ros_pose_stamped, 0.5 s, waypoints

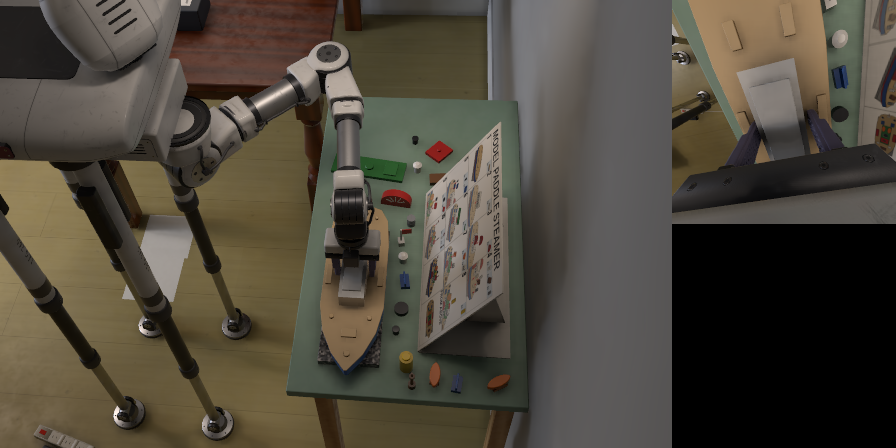R 580 -112 86, 0 0 -100, 100 0 0, 63. Base. Camera 736 -1012 1528, -12 57 -81, 99 10 -7
pose: {position: {x: 0.5800, y: -0.1116, z: 0.0859}, orientation: {x: 0.706, y: 0.708, z: -0.003, w: 0.000}}
gripper: {position: 0.0626}
base: {forward: 0.0000, left: 0.0000, turn_left: 0.000}

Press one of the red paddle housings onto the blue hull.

pose: {position: {x: 0.5820, y: -0.0999, z: 0.1298}, orientation: {x: 0.707, y: 0.708, z: -0.004, w: 0.004}}
gripper: {position: 0.0627}
base: {forward: 0.0000, left: -0.0001, turn_left: 0.000}
